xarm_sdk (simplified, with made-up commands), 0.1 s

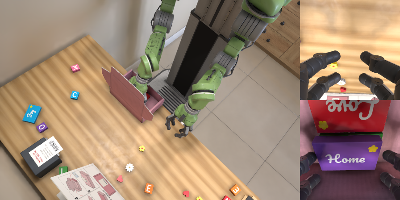R 504 0 42, 37 1 -93, -2 100 0, 94, tips 19 -55 146, 18 55 147, -18 55 147, -18 -55 146. L 487 262 138, 31 1 -95, -2 100 0, 28, tips 18 22 147, 18 -22 146, -18 -22 146, -18 22 146. Base. Camera 918 354 1140, -40 -24 -89, -70 70 13
right.set_servo_cartesian([503.7, -0.1, 42.4, -179.9, 21.9, -178.9])
right.set_gripper_position(634)
right.move_thumb(18.5, -55.2, 146.3)
right.move_index(18.4, 54.9, 146.6)
right.move_middle(-18.4, 54.7, 146.5)
right.move_ring(-18.4, -54.8, 146.4)
left.set_servo_cartesian([486.8, 261.9, 138.3, 179.9, 17.9, -179.0])
left.set_gripper_position(187)
left.move_thumb(18.4, 21.9, 146.5)
left.move_index(18.4, -21.8, 146.3)
left.move_middle(-18.4, -21.6, 146.5)
left.move_ring(-18.4, 21.9, 146.1)
base.move(0.0, 0.0, 0.0)

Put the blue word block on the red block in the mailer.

right.set_servo_cartesian([485.7, -5.5, 90.5, -180.0, 22.0, -178.9])
right.set_gripper_position(717)
right.move_thumb(18.5, -61.1, 146.3)
right.move_index(18.4, 61.8, 146.5)
right.move_middle(-18.4, 61.5, 146.5)
right.move_ring(-18.4, -61.7, 146.4)
left.set_servo_cartesian([486.9, 261.9, 138.4, 179.9, 18.0, -179.0])
left.set_gripper_position(189)
left.move_thumb(18.4, 21.9, 146.3)
left.move_index(18.4, -22.2, 146.4)
left.move_middle(-18.4, -22.0, 146.6)
left.move_ring(-18.4, 22.3, 146.2)
base.move(0.1, 0.0, 0.0)
